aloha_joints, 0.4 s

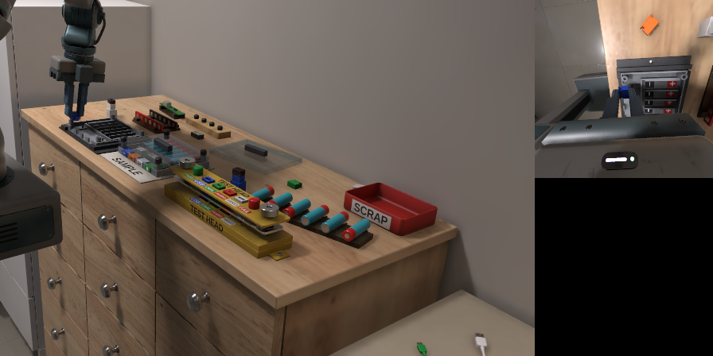R joints -25 37 20 106 -8 43 -39, 414 338 956, -11 5 -99, 99 -4 -11, 17. Torso joints 585. Base. Camera -175 -922 1336, 65 67 -36, 73 -67 7
[-0.443, 0.641, 0.353, 1.844, -0.144, 0.742, -0.682, 0.15, 0.585, 0.000, 0.000, 0.000]

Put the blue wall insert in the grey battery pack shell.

[-0.507, 0.668, 0.309, 1.780, -0.183, 0.849, -0.616, 0.00, 0.585, 0.000, 0.000, 0.000]
